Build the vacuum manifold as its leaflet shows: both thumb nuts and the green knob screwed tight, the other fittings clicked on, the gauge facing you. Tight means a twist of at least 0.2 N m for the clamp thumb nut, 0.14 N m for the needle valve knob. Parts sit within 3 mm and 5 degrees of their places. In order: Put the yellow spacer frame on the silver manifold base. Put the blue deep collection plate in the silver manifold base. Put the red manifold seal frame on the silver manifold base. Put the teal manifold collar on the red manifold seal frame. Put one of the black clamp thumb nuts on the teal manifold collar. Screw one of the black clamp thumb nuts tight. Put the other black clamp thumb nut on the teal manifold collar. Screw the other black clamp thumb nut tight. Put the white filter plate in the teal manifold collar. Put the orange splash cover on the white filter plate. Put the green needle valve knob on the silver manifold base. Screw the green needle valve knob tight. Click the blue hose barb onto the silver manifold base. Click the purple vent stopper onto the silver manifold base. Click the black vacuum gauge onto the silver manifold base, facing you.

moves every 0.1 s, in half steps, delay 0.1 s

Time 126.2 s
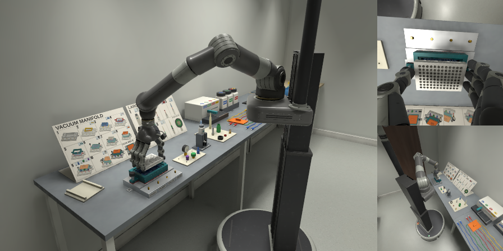C520 R450639516498600500438499422123t500427677i530573678m500573679r470572678e532514499

R500512502
hold
hold
hold
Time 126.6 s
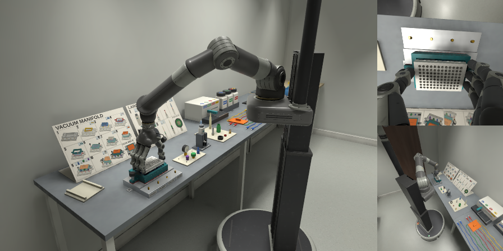C520 R450641516498600500438498422123t500427677i530573678m500573679r470572678e531516499

R498504500
R498510498
R500510500
R500508500
R500506500
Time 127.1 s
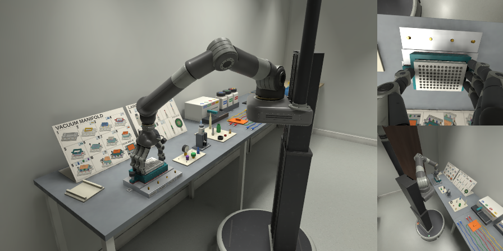C520 R450643516498600500438499422123t500427677i530573678m500573679r470572678e530517499

R500504500
hold
hold
R500500500t500509501i500495501m500495501r500495501
R500502500t500503500i500498500m500498500r500498500
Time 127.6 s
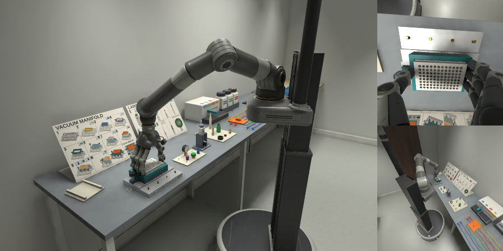C520 R450644516498600500438499422123t500427677i530573678m500573679r470572678e530518499

Rt500499500i500501500m500501500r500501500
Rt500498500i500502500m500502500r500502500
Rt500498500i500503500m500503500r500503500
Rt500497500r500503500
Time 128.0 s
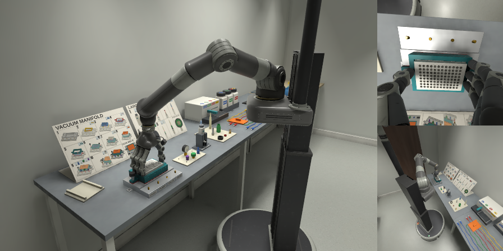C520 R450644515498600500438498422127t500424676i530574678m500574678r470574678e530518499

R500492500
R500484500
R500476502
R502470502t500499500
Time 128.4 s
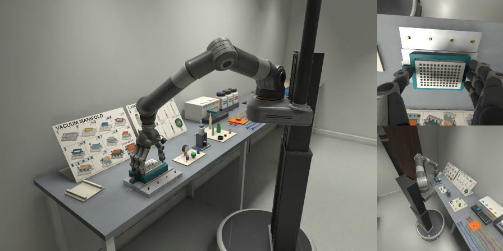C520 R450642515498600500438498422130t500422676i530576678m500576679r470576678e530517499

R500476500
R500484500
R500492500
hold
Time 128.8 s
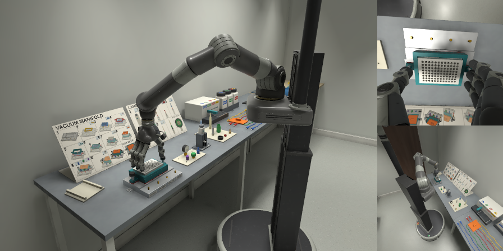C520 R450637516498600500438498422131t500421676i530576678m500576679r470576678e532514499

hold
Ri500501500m500501500r500501500
Rt500498500i500509498m500503500r500509499
Rt500493500i500525493m500507500r500522495
Rt500490501i500532489m500511500r500536486
Rt500489500i500537482m500511500r500534484
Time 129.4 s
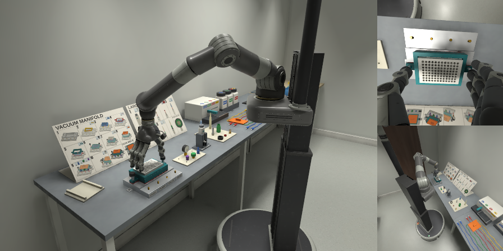C520 R450637516498600500438498422138t500419676i530586676m500579678r470586677e532513499

Ri500525485r500523486
Rr500511492
Ri500505496r500507494
hold
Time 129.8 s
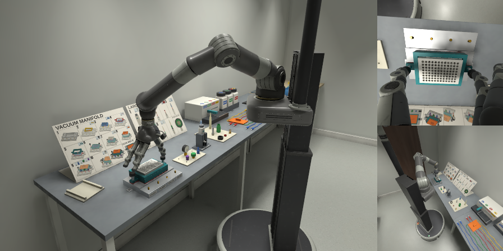C520 R450637516498600500438498422152t500408676i530622659m500591678r470620660e532513499

R500498500t500504500m500496500
R500490500t500512500m500488500
R502476502
R504460511500502502500t500510499m500490499
